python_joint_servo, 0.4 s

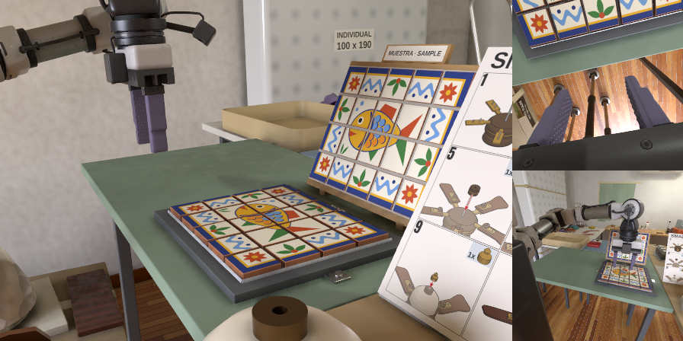R joints -4 100 75 120 -105 -97 -108, 455 -343 162, 1 -1 -100, -18 -98 1, 60. Torso joints 616. Base. Camera 181 -928 285, 59 77 -26, 79 -62 -4
arm.servo_j([-0.061, 1.742, 1.309, 2.092, -1.840, -1.701, -1.887])
arm.gripper.move(0.060)
torso.move(0.616)
base.move(0.000, 0.000, 0.000)

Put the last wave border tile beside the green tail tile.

arm.servo_j([-0.107, 1.749, 1.257, 2.169, -1.893, -1.718, -1.932])
